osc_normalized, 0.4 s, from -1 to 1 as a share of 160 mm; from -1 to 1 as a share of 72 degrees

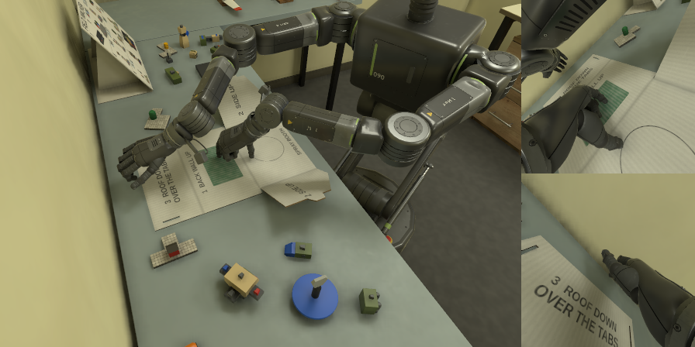R 765 -337 29, 23 -29 -93, 91 -28 31, 0, tips 64 96 79, 23 80 104, 5 84 111, -13 78 106, -32 69 91. L 532 -229 16, -11 -9 -99, -67 74 1, 54, tips 14 -1 125, 15 -95 125, 6 -43 74, -10 -40 66, -21 -40 60. Base. Camera 998 301 714, -49 -45 -74, -68 74 0

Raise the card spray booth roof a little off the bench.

[-0.012, -0.002, -0.055, 0.061, 0.025, 0.088, 1.00, 0.000, 0.000, 0.000, 0.000, 0.000, 0.000, 0.000, 0.000, 0.000, 0.000, 0.000, 0.000, 0.000, 0.000, 0.000, -0.020, 0.018, 0.076, 0.000, 0.000, 0.000, 0.01, 0.009, 0.017, -0.005, 0.000, 0.000, 0.000, 0.000, 0.000, 0.000, 0.000, 0.000, 0.000, 0.000, 0.000, 0.000, 0.000, 0.000, 0.000]
